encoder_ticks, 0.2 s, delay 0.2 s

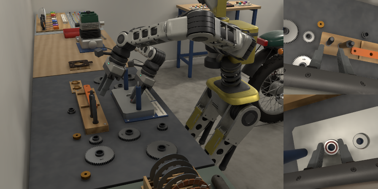R joints 77 11 -92 108 -133 92 96, 426 32 51, 50 2 -87, 2 -100 -1, 33. L joints 120 30 -125 93 -93 55 65, 579 156 162, 50 1 -86, 2 -100 0, 32. Torso joints 372. Base. Camera 710 1248 648, -23 -88 -42, -97 26 -1
2925,2173,997,3274,530,3093,3135,33,3410,2387,621,3108,990,2673,2792,32,372,0,0,2048

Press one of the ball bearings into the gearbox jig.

2928,2173,1000,3272,534,3094,3132,44,3410,2387,621,3108,990,2673,2792,32,372,0,0,2048
